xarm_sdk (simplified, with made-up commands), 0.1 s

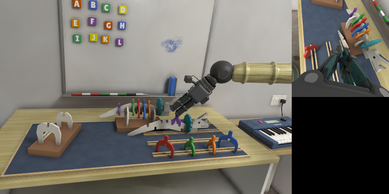R 801 -241 160, 45 44 -78, 69 -72 0, 7. Base. Camera 186 316 485, 79 -51 -33, -52 -85 8
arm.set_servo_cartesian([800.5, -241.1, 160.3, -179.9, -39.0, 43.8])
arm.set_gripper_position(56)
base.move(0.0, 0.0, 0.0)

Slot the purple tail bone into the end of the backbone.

arm.set_servo_cartesian([816.4, -228.5, 168.8, -179.9, -39.0, 34.2])
arm.set_gripper_position(0)
